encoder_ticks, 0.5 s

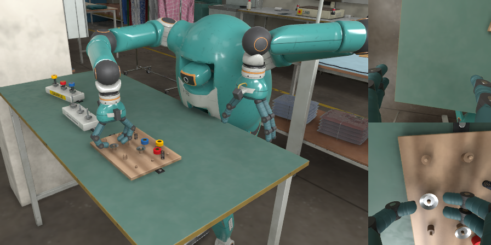R joints 109 28 -79 67 93 -85 -110, 558 19 29, 0 1 -100, -99 14 0, 36, tips 0 -27 129, 12 26 131, -12 26 131. L joints 86 110 -56 128 -70 87 -48, 352 361 139, 0 0 -100, 0 -100 0, 126, tips 0 75 145, 12 -74 147, -12 -74 147. Torso joints 428. Camera 1068 763 531, -67 -60 -43, -67 74 2
3286,2363,1147,2810,3107,1084,798,36,0,-27,129,12,26,131,-12,26,131,3029,3305,1412,3509,1249,3035,1507,126,0,75,145,12,-74,147,-12,-74,147,428

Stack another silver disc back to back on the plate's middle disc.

3280,2362,1145,2810,3102,1090,798,26,0,-22,129,12,21,131,-12,21,131,3029,3305,1412,3509,1249,3035,1507,126,0,75,145,12,-74,147,-12,-74,147,428
